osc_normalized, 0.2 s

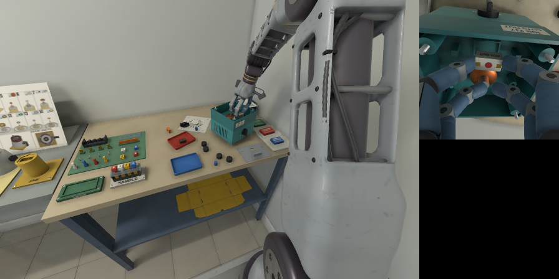R 894 -178 149, 15 15 -98, -47 88 7, 30, tips 18 -23 146, 18 23 146, -18 10 142, -18 -10 142. Base. Head -19 39. Camera 321 162 502, 74 -26 -63, -33 -94 0

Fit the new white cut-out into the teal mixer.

[0.001, -0.001, -0.074, 0.000, 0.000, 0.000, 0.76, 0.000, 0.000, 0.000, 0.000, 0.000, 0.000, 0.000, 0.000, 0.000, 0.000, 0.000, 0.000, 0.000, 0.000, 0.000, 0.000, 0.000]
